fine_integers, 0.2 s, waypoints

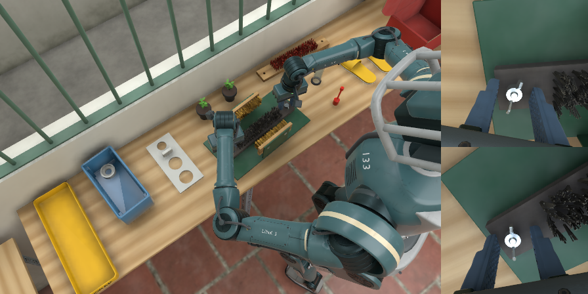R 440 -191 40, 0 0 -100, 52 86 1, 35. L 503 90 40, 0 -1 -100, -50 -87 0, 35. Base. Camera 164 495 1166, 29 -32 -90, -79 -61 -4
43991,-19096,3984,8394,30265,79,3539,50252,9039,4033,30299,-8111,33,3539,0,0,0

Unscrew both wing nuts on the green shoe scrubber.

43430,-19022,3984,8429,30231,64,3773,50813,8964,4033,30283,-8198,28,3773,-49,9,0
